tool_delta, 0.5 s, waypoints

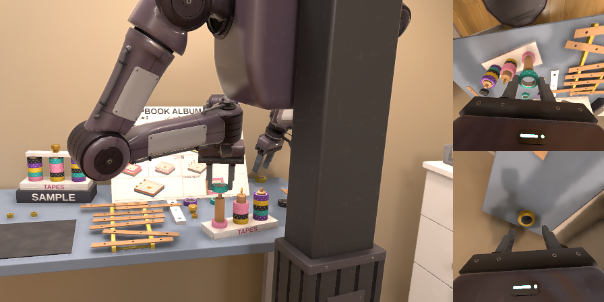R 141 416 1541, -27 94 21, -61 0 -79, 57. L -4 339 1069, 0 97 26, -100 0 -4, 40. Base. Camera 472, 1 23 97, 100 -4 0

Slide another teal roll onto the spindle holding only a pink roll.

R506498516500501498500 L509499532500500500496 B500501500
